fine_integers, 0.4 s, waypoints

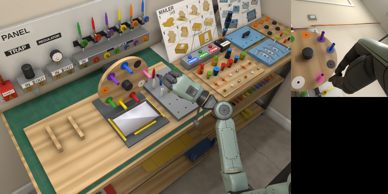R 142 -611 1028, 21 -95 -23, 68 -3 74, 1, tips 19 41 148, 22 68 150, 8 54 76, -13 52 68. Base. Camera 517 27 1732, -28 -61 -74, -92 39 3
14174,-61076,102849,16220,8204,-3498,89,1943,4095,14801,2226,6762,14980,846,5427,7618,-1334,5214,6755,0,0,0

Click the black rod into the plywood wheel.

20089,-63140,105875,13380,7943,-3968,0,2052,4996,14498,2356,5860,14667,845,5440,7620,-1333,5226,6757,-5,-1,3
